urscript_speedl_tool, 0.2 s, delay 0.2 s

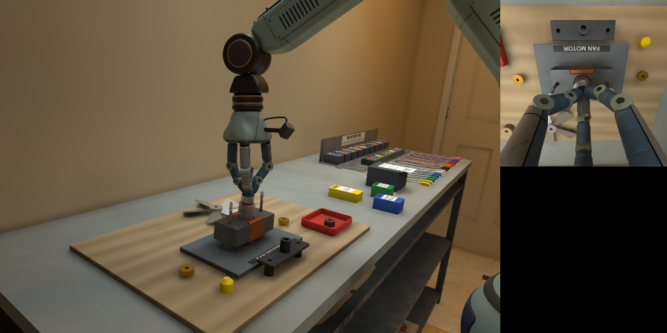R 9 210 697, 7 99 -8, -93 3 -37, 3, tips 0 -10 147, 11 3 148, -5 3 145. Base. Camera 353, 2 24 97, 100 -7 0

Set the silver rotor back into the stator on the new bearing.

speedl(in_tool([-0.008, 0.000, 0.020, -0.01, -0.14, 0.00]), a=5)
rq_move(255)
set_thumb([0.000, 0.000, 0.000])
set_index([0.000, 0.000, 0.000])
set_middle([0.000, 0.000, 0.000])
set_base([0.000, 0.000, 0.00])
